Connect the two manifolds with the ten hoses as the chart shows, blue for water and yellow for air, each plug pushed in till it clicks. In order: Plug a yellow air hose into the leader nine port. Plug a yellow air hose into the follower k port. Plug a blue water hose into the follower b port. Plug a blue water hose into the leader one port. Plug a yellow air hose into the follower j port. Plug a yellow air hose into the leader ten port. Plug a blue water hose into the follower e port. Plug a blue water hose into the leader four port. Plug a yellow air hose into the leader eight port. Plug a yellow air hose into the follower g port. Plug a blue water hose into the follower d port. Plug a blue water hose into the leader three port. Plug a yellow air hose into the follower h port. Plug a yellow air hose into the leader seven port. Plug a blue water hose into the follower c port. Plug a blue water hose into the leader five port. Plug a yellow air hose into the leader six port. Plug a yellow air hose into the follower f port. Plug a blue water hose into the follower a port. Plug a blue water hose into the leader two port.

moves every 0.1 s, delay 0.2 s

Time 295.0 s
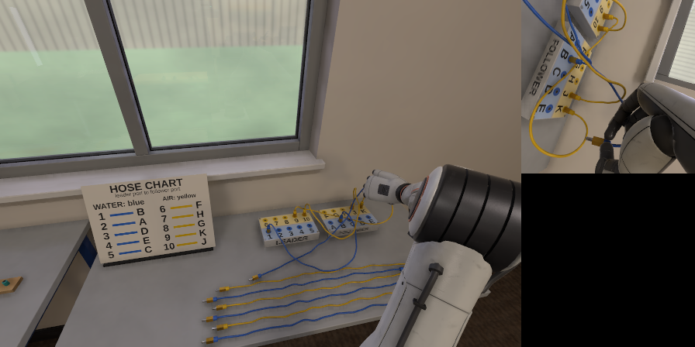C534 R617641430555547569418515555000t524551656i526578658m510564589r486561579l469559572e558548299

R496519512501513510500
R496521508500509507500
R496520504500504503500
R498512501
hold
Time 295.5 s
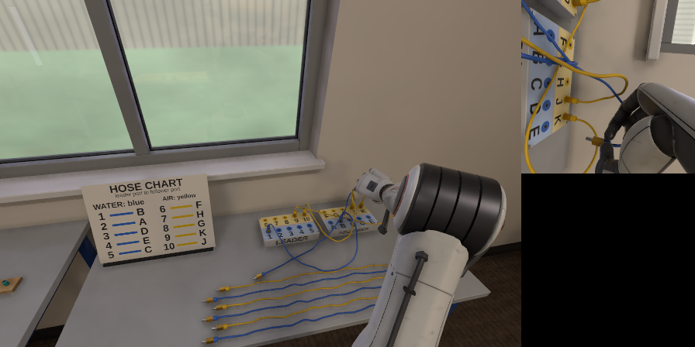C534 R616651437561558554435498576000t524551656i526578658m510564589r486561579l469559572e557552306

hold
R499499499
hold
hold
hold
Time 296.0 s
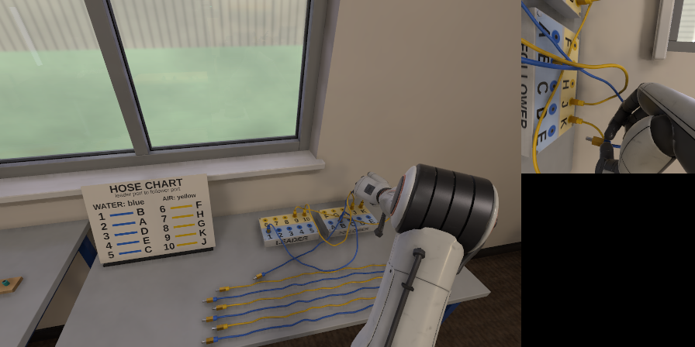C534 R616655438562558554436498576000t524551656i526578658m510564589r486561579l469559572e558553308

hold
R499509498501501499500
R499520498501501498500
R499525498501500497500
R500523498501500497500
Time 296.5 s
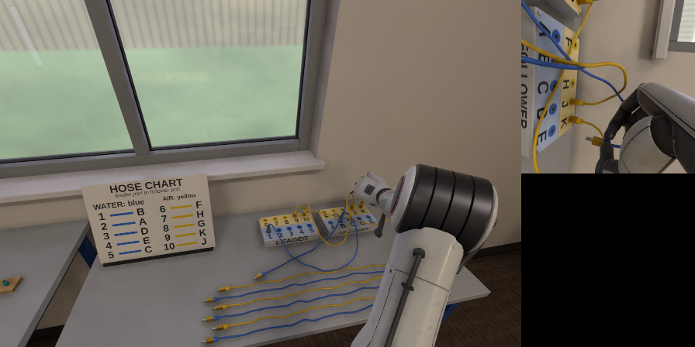C534 R616656438562557554436497577000t524551656i526578658m510564589r486561579l469559572e558554309

R499523498
R499522498
R499516498
R499509499
R499505499
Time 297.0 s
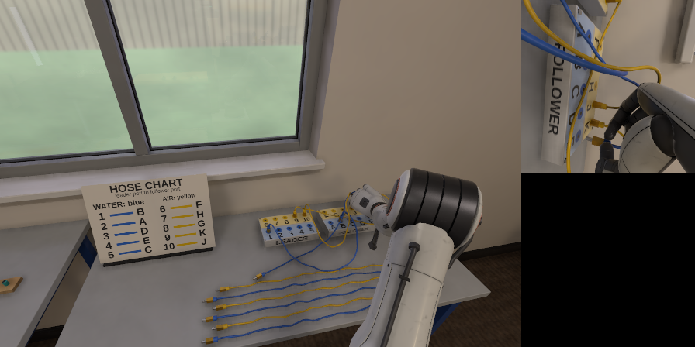C534 R616670438564555554436499577000t524551656i526578658m510564589r486561579l469559572e561559314

R499504498
hold
hold
hold
R499503499501500499500
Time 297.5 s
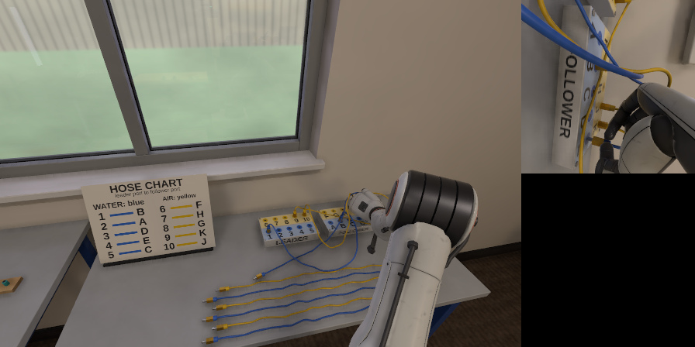C534 R615673438564554554436499577000t524551656i526578658m510564589r486561579l469559572e562561316

R499506498501500498500
R499508497501500499500
R498510497
R499510497501500499500
R499511496
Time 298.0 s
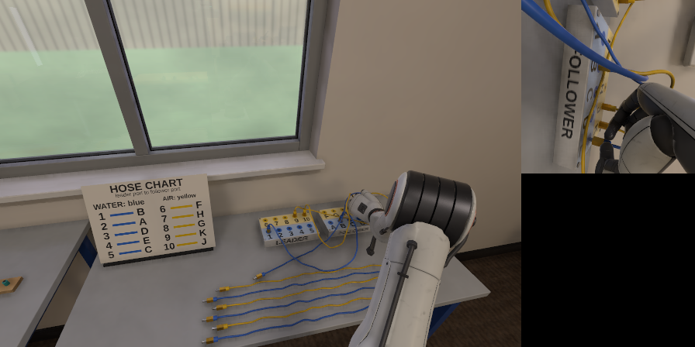C534 R615674438565553555436499577000t524551656i526578658m510564589r486561579l469559572e562562317

R499512496502500500500
R499512496502500500500
R499512497498500500500
R500512499494500500500
R500512499493500502500
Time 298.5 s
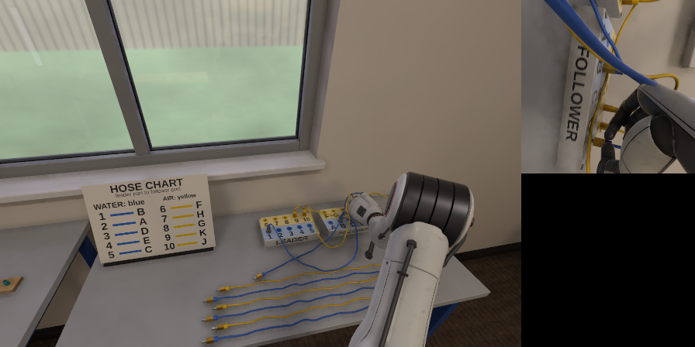C534 R615675438565549557436495577000t522551656i526578658m510564589r486561579l469559572e563563318

R501511499494500503500
R501508499497500501500
R501504498501500500500
R501498498
R502494500
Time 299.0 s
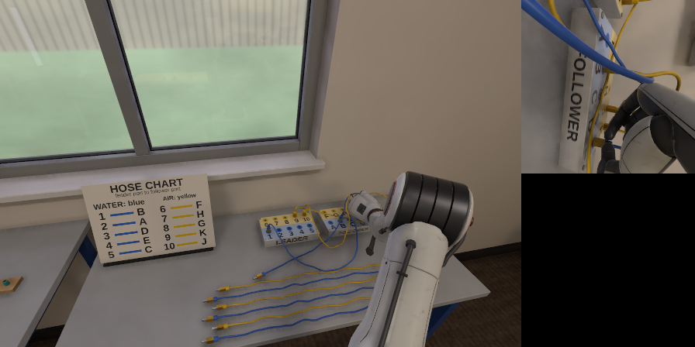C534 R615676438564555553436500577000t521551656i526578658m510564589r486561579l469559572e562562318

R501494500
R500495500501500499500t504525486i505478486
hold
hold
Rt502519490i504483490
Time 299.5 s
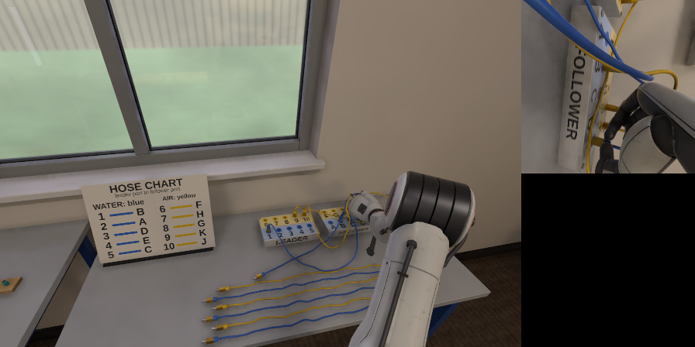C534 R615676438565554554436499577000t524551657i526577658m510564589r486561579l469559572e562562317

Rt500507497i501494497
Rt500499500i500501500
Rt500498500
Rt500497500i500503500
R499501498t500497500i500503500
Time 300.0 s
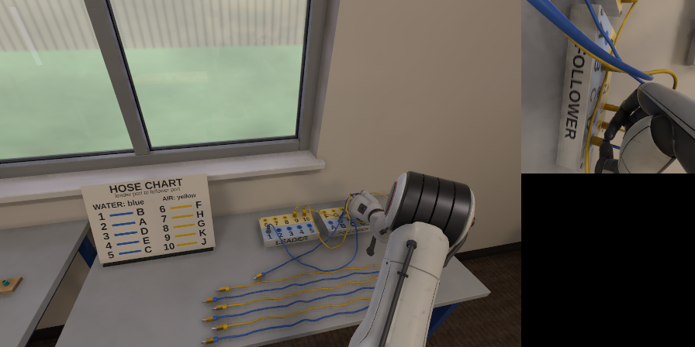C534 R616675438565553555436499577000t525551657i526578658m510564589r486561579l469559572e562562317

Rt500495499i499507499m500498505r500498503l500499502
Rt500493499i499510499m500499508r500497509l501497507
Rt500497498i499507499m499499508r500499507l500498505
Rm499500509r500499504l501497505
Rm500499508r500500503l501498504
